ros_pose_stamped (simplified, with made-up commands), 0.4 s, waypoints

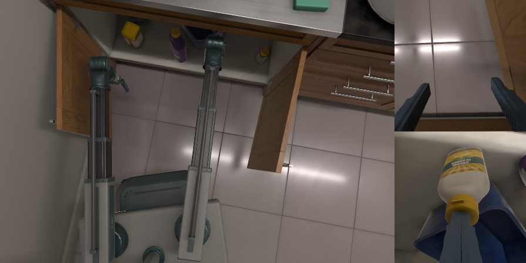R 872 -383 231, 39 -11 -92, 25 97 -1, 0. L 722 113 213, -14 1 -99, 25 97 -3, 80. Camera 320 -231 1455, 11 -1 -99, -13 -99 -1
right_pose: {position: {x: 0.8724, y: -0.3830, z: 0.2312}, orientation: {x: 0.121, y: 0.971, z: -0.029, w: 0.204}}
right_gripper: {position: 0.0000}
left_pose: {position: {x: 0.7217, y: 0.1130, z: 0.2126}, orientation: {x: -0.127, y: -0.990, z: 0.004, w: 0.068}}
left_gripper: {position: 0.0800}

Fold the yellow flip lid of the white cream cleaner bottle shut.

right_pose: {position: {x: 0.8677, y: -0.3824, z: 0.2416}, orientation: {x: 0.120, y: 0.956, z: -0.034, w: 0.266}}
right_gripper: {position: 0.0050}
left_pose: {position: {x: 0.7229, y: 0.1124, z: 0.2099}, orientation: {x: -0.127, y: -0.989, z: 0.004, w: 0.070}}
